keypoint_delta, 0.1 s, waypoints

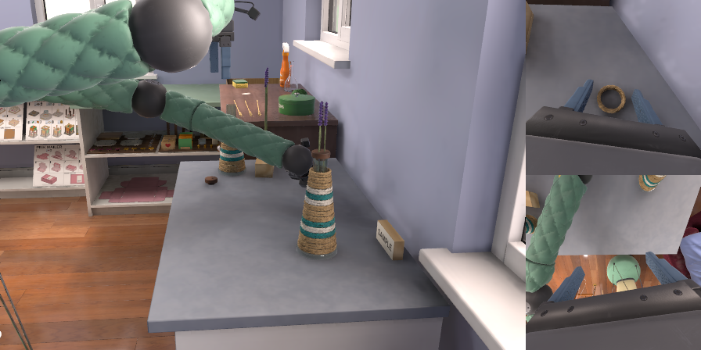R -104 161 1229, 0 100 0, 31 0 -95, 110. L 174 549 1508, 35 57 74, 90 0 -43, 70. Base. Camera 574, 0 33 94, 100 0 0

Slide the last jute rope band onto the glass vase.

R500499501500501499500501499 L500508500 B500500500
